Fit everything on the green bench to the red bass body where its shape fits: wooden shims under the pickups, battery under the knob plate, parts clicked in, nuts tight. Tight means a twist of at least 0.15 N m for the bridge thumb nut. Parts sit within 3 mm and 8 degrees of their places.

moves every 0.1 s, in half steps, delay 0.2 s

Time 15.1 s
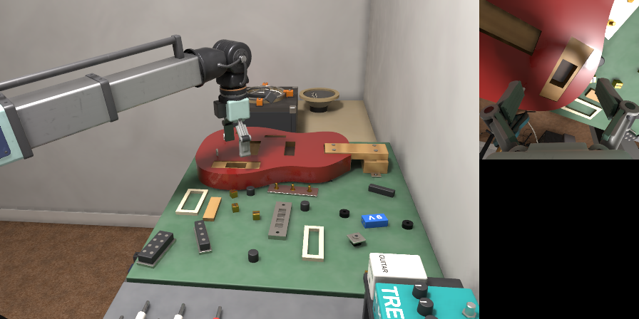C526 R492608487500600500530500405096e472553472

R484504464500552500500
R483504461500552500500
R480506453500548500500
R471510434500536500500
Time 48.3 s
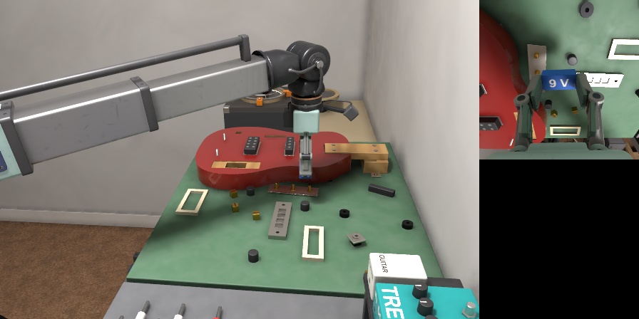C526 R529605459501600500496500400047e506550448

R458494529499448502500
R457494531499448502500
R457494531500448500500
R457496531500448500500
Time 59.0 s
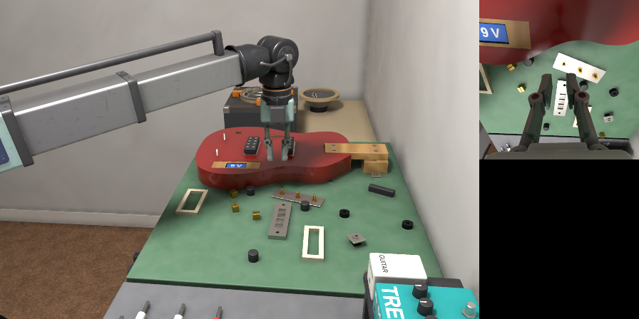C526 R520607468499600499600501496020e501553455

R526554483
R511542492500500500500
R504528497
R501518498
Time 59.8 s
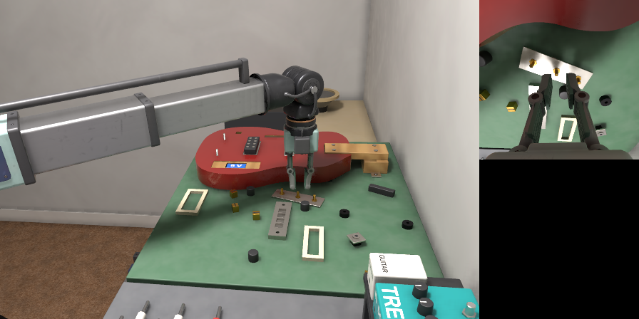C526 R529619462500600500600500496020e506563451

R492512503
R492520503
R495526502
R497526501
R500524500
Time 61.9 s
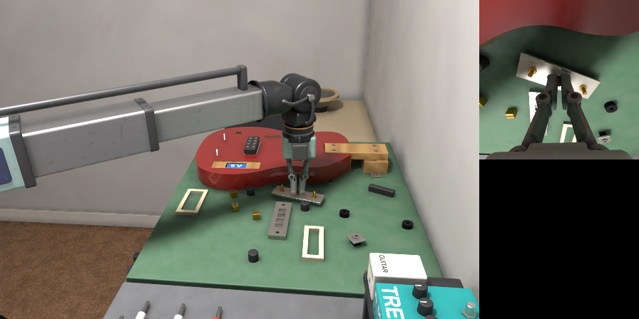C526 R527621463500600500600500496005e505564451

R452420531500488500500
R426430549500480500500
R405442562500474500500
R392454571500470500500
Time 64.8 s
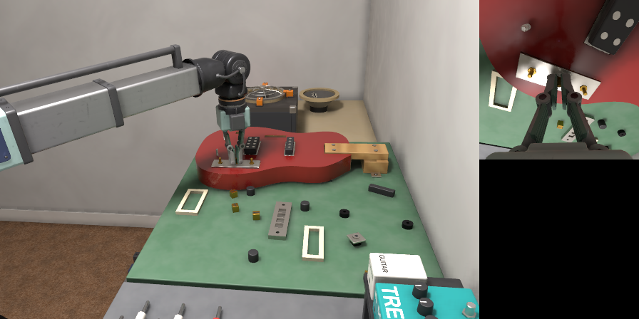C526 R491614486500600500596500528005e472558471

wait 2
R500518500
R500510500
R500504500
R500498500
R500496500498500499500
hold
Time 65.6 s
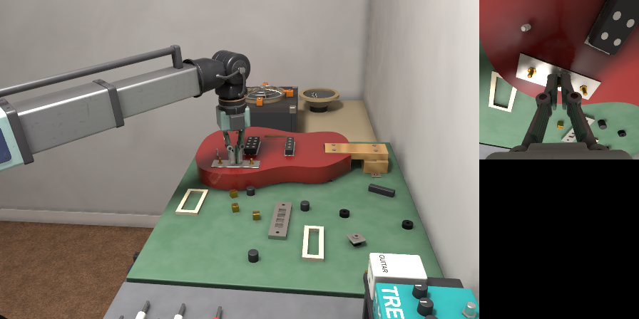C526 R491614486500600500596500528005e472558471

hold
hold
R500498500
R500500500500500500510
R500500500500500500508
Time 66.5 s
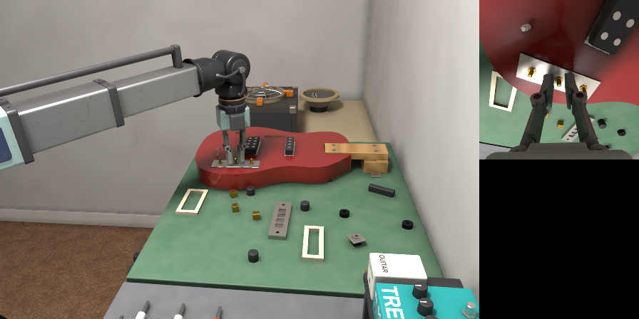C526 R491614486500600500596500528016e472558471

R501476498
R509464486
R516460470500502500536
R535464439500510500500
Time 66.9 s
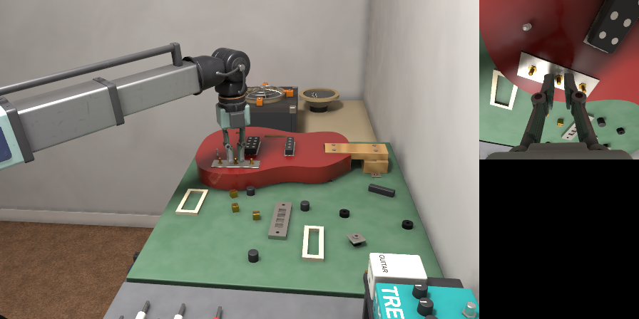C526 R492611486500600500596500528014e472555471

R550472413500516500500
R565482389500522500500
R570492378500524500500
R574500375500526500500
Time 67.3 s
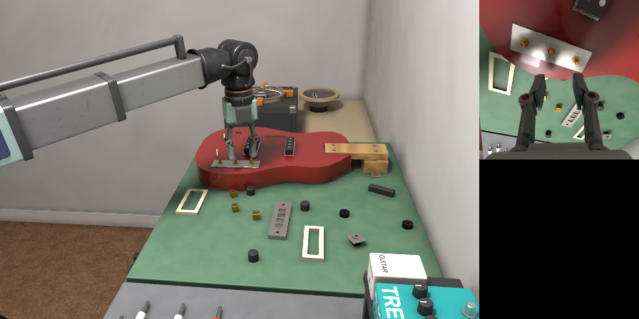C526 R498606474500600500598500521050e478551460

R573506373500526500500
R574510374500526500500
R573514373498526499500
R575518374498526499500
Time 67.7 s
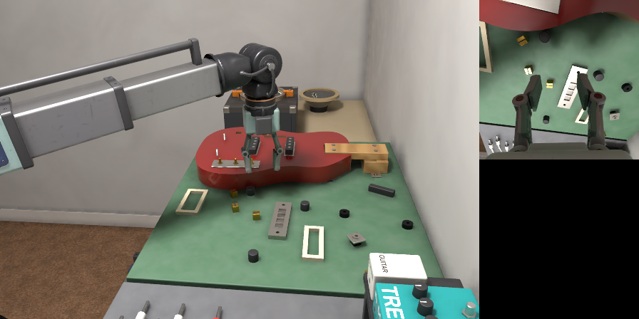C526 R512606452500600500600500505050e488551443

R573522373498528499500
R571528376500526500500
R568534382500524500500
R557542401500520500500
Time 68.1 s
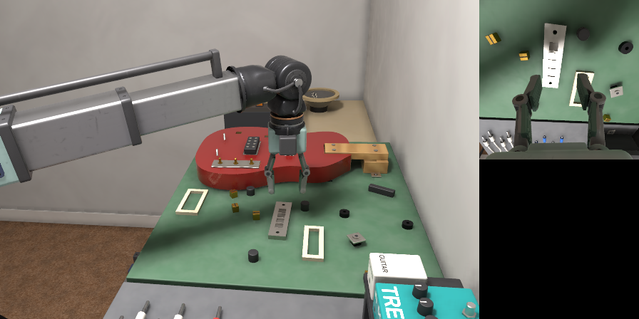C526 R522609434500600500600500492050e499554426

R545546424
R526544453498508499500
R513536477
R504528491
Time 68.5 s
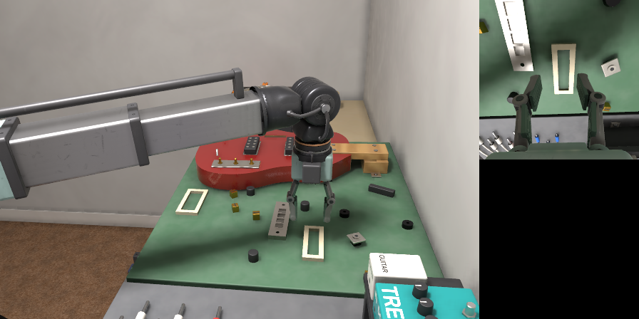C526 R530616421499600500599501483050e506560414

R502518496
R501510498
hold
hold
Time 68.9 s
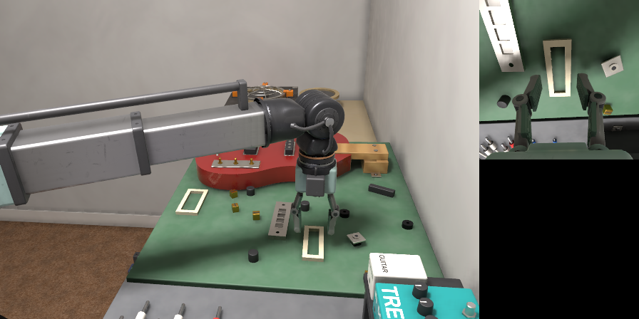C526 R530620419500600500598500482050e506563413

hold
R500508500
R498516499
R498526499
R498532499
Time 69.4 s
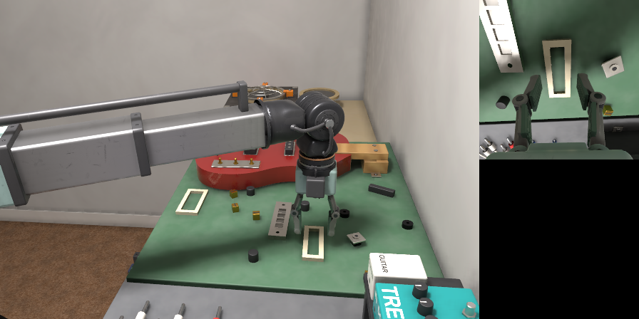C526 R530621419500600500598500482050e506564413

R500530500
R500526500
R500518500
R500512500
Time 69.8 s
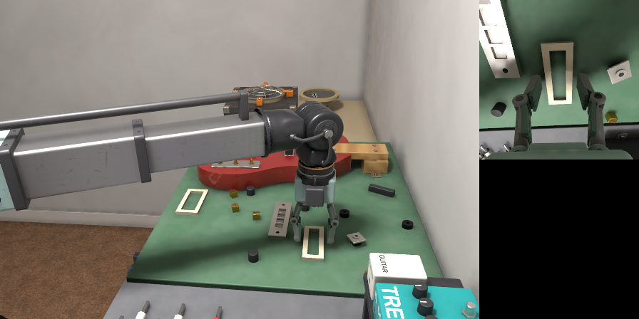C526 R530626419500600500598500482050e506568413

hold
hold
R500500500500500500460
R500500500500500500460
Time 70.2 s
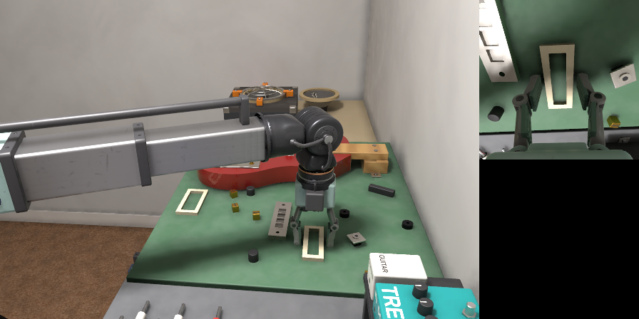C526 R530627419500600500598500482050e506570413

R500500500500500500460
R500500500500500500461
R500498500
R500488500
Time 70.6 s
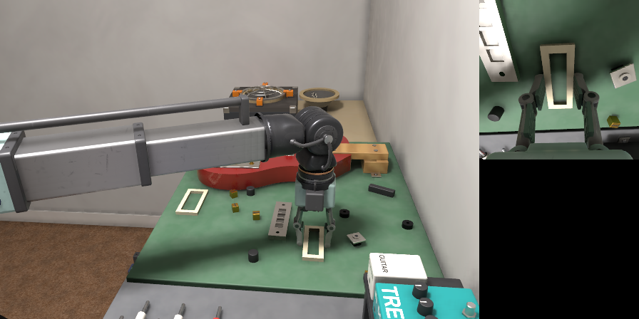C526 R530627419500600500598500482038e506570413

R500474504
R499450522
R498430543500498500500
R496422575
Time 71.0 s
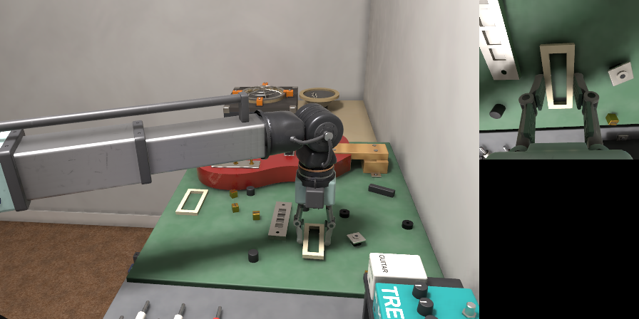C526 R530624420500600500598500482038e506567414

R496426602
R495438624
R495448633
R496456637502498501500
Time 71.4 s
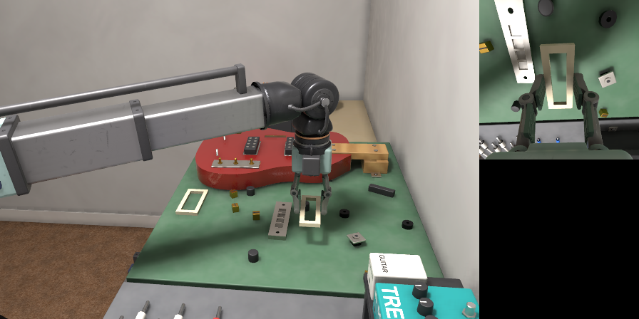C526 R530612434500600499599500483038e506556426

R496462641
R495468643
R495472643500498500500
R495478643
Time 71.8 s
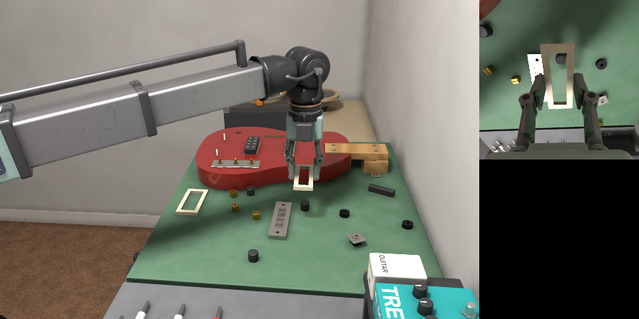C526 R529605456500600500599500484038e507551446

R495482643
R496488646
R496492646502498501500
R495498643
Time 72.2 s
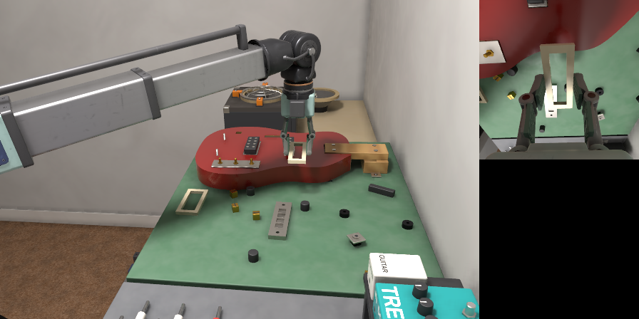C526 R528602479500600499599500485038e507548467

R495504634
R495516615
R496524589
R499530555
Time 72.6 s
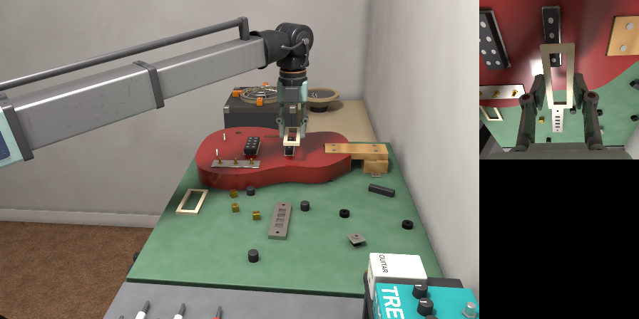C526 R527603503499600500599500485038e507548487

R498530528
R500524509
R499518502
hold
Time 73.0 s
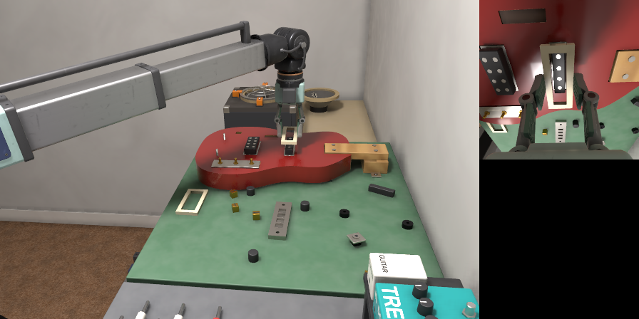C526 R527607508499600500599501485038e508552493

R500506500
hold
hold
hold
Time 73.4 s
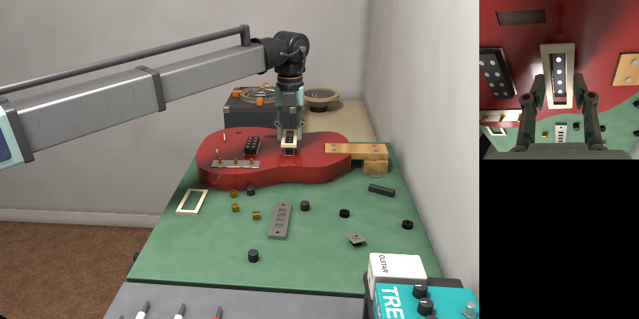C526 R527609508499600500599501485038e507553493

R501506498
R501510498
R501518498
R501520498499500497500
R500522500
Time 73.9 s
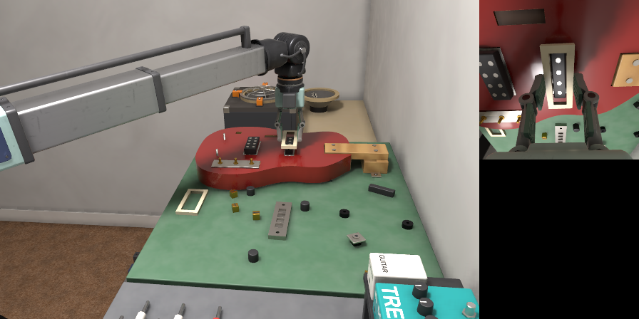C526 R527610507499600500599501485038e508554493

R500522500
R500524500500500500500
R500524500
R500524500
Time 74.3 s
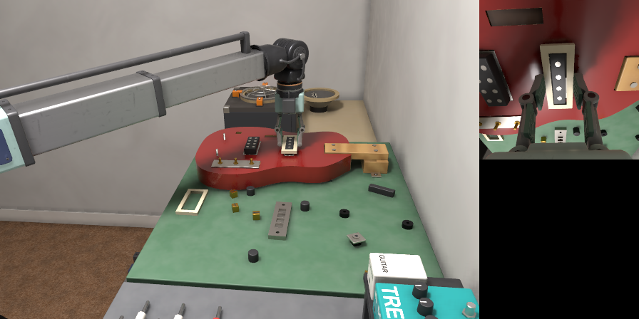C526 R527614507500600500599499485038e507558493

R500524500
R500532500
R500536500
hold
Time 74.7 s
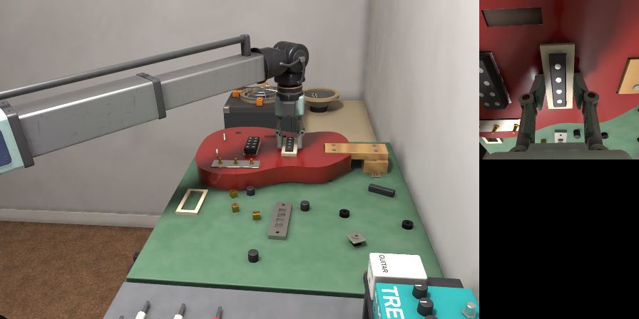C526 R527614507500600500599500485038e507559493

hold
R502524501
R502514501
R502504501
R502496501
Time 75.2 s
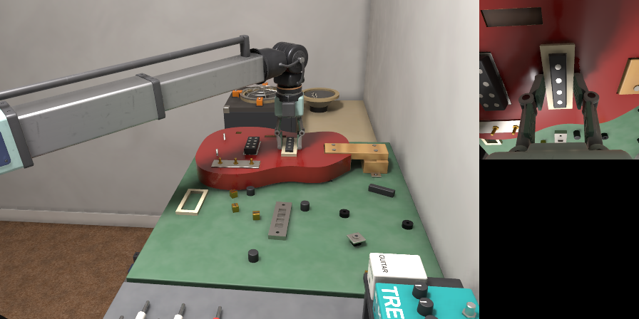C526 R527615507501600500599499485038e507559493

R502494501
hold
hold
R502496501
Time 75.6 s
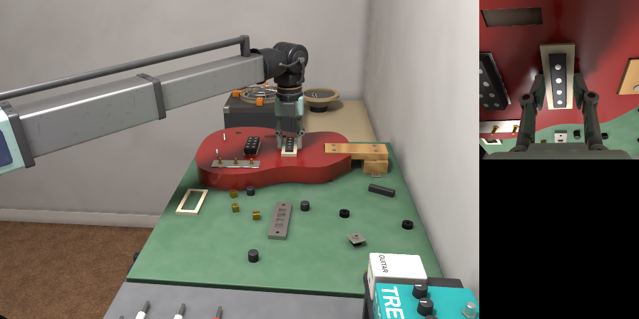C526 R527615507501600500599499485038e507559492

R502498501499500502510
R502500501499500502509
hold
R500500500
R500498500
R498490499
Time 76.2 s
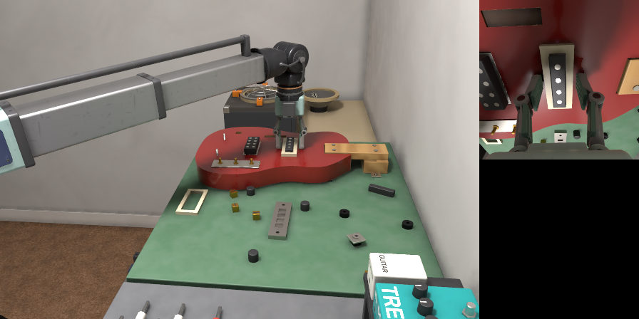C526 R528615507500600500599500485047e507559493

R496478498
R482468487
R462460473500500500515
R434462452
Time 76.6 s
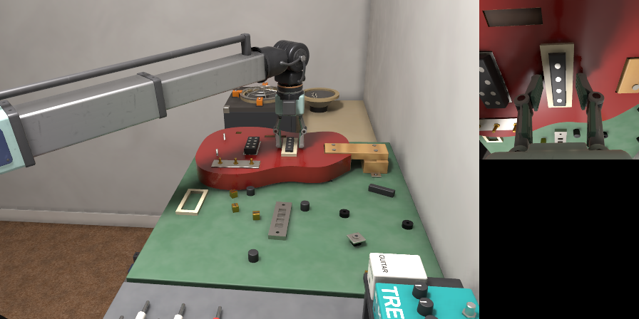C526 R527613507500600500599500485047e507556492

R411470434
R394480424
R388488419500502500500
R384494417
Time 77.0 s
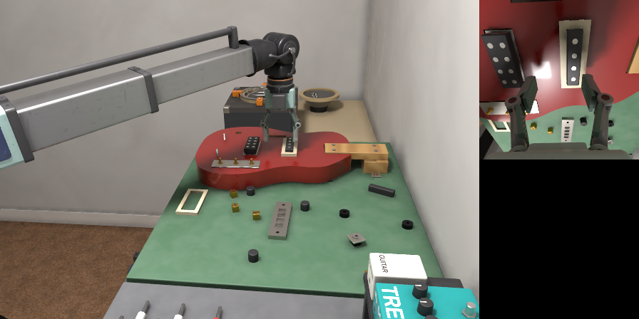C526 R517607500500600500599500485062e495552483

R385500415
R383506415
R385510415500502500500
R384516417
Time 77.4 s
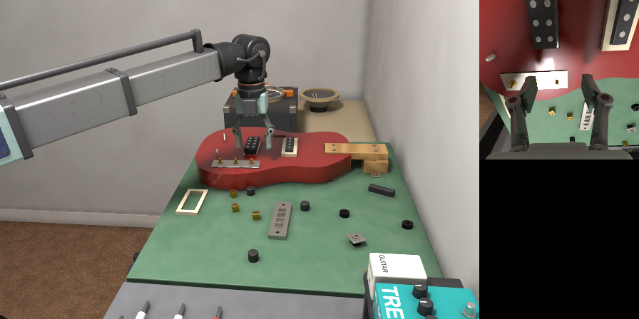C526 R499606487500600500599500485062e476551470

R386522418
R390530420
R396536425499502502500
R416544439
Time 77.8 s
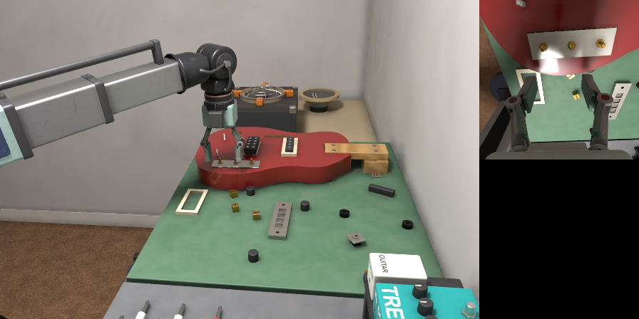C526 R480609473501600500599499484062e458554457

R437548455
R464546474
R482538487
R494526495
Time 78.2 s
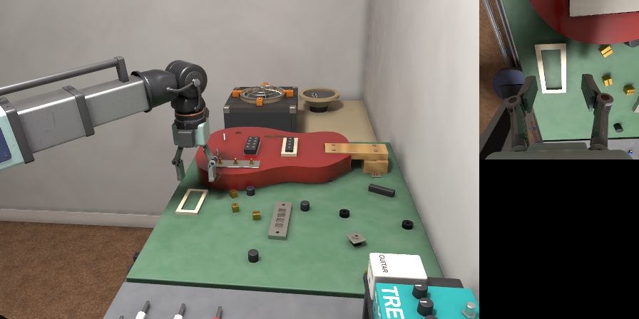C526 R467616464500600500599500483062e447561448

R499518497
R500510500
hold
R500502500
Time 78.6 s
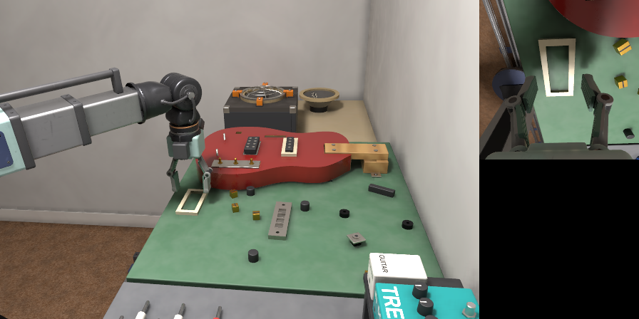C526 R466620463500600500599500483062e446564448

hold
hold
R500508500
R500516500
R499526502
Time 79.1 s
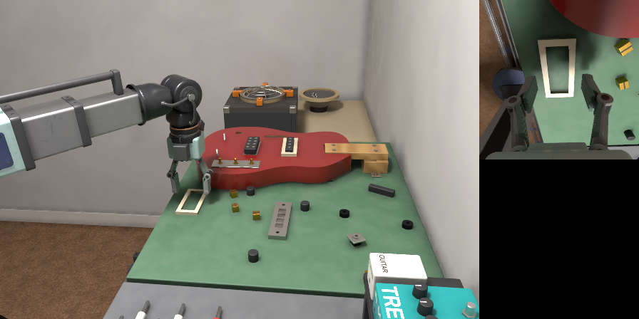C526 R466621463500600500599500483062e446564448

R497532501
R497530501
R500526500
R500516500
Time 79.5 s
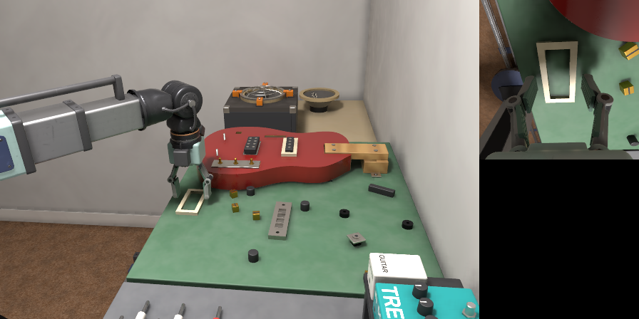C526 R465625463500600500599500483062e446568448

R500512500
R500506500
hold
hold
